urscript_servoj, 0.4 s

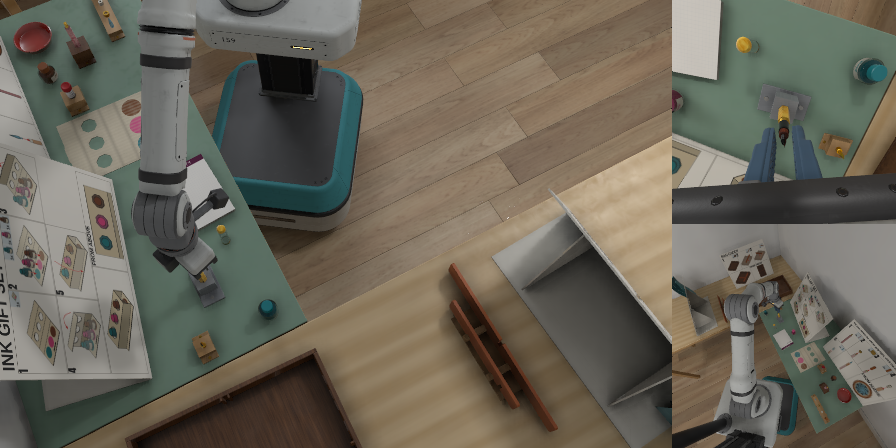R joints 0 44 84 0 51 34, 679 1 126, 0 0 -100, 56 83 0, 16. Torso joints 502. Base. Camera 1018 297 1206, -38 -5 -92, -13 99 0
servoj([-0.0027, 0.7748, 1.4705, -0.0017, 0.8971, 0.6000])
rq_move(219)
set_torso([0.502])
set_base([0.000, 0.000, 0.0000])

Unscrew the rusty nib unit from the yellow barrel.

servoj([-0.0023, 0.7783, 1.4688, -0.0002, 0.8971, 1.5137])
